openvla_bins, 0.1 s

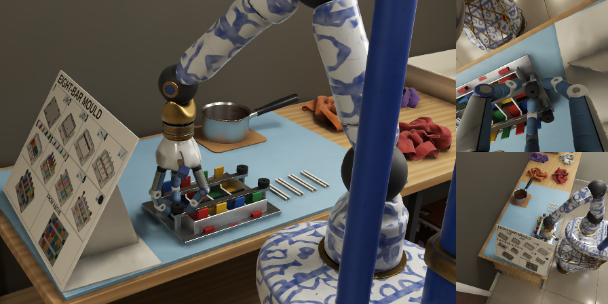R -100 103 1271, -4 91 42, -94 -17 30, 38, tips 0 -27 146, 24 14 147, -23 14 147. Base. Camera 701, 4 -91 -41

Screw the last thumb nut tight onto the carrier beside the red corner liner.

128 128 128 130 86 108 69 128 128 128 128 128 128 128 128 128 128 128 128
